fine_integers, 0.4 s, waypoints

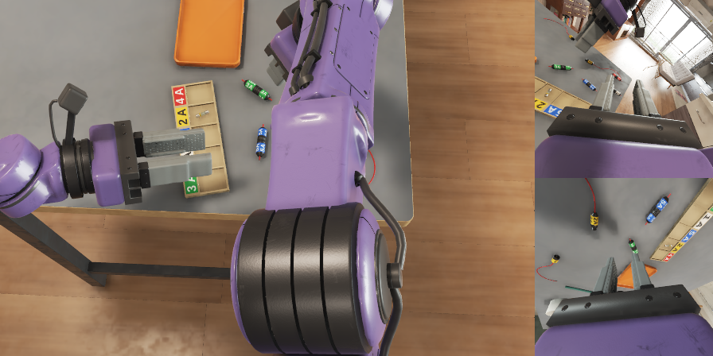R 622 -245 83, 24 23 -94, -53 84 7, 28. L 490 -118 126, 10 -98 -16, -91 -16 40, 36. Camera 200 -170 769, 36 -4 -93, -11 -99 0
62247,-24471,8340,-7699,27312,2271,2815,49005,-11798,12583,15753,-9205,9131,3578

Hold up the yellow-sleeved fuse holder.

61804,-29417,5566,-2440,31214,91,2815,49013,-11789,12578,15755,-9202,9127,3578
